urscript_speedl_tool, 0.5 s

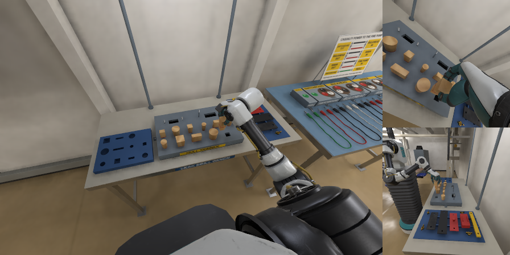R 159 514 500, 0 100 0, -26 -1 96, 28, tips 16 23 124, 24 66 125, 7 67 125, -10 42 56, -22 42 51. Base. Head -23 49. Camera 672, 0 75 66, 100 0 0

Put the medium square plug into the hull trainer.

speedl(in_tool([0.001, 0.000, -0.001, 0.00, 0.00, 0.00]), a=5)
rq_move(219)
set_thumb([0.000, 0.000, 0.000])
set_index([0.000, 0.000, 0.000])
set_middle([0.000, 0.000, 0.000])
set_ring([0.000, 0.000, 0.000])
set_little([0.000, 0.000, 0.000])
set_base([0.014, -0.104, -0.046])
set_head([0.00, 0.00])
